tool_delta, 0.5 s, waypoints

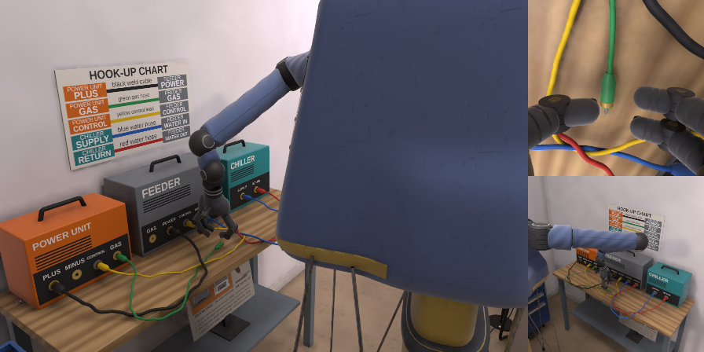R -178 661 1344, -3 97 24, -93 -12 36, 28, tips 0 -26 159, 15 25 160, -15 24 160. Base. Camera 719, 0 31 95, 100 1 0

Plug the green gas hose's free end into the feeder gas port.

R496493525503499505501i500500500m500500500 B500500500
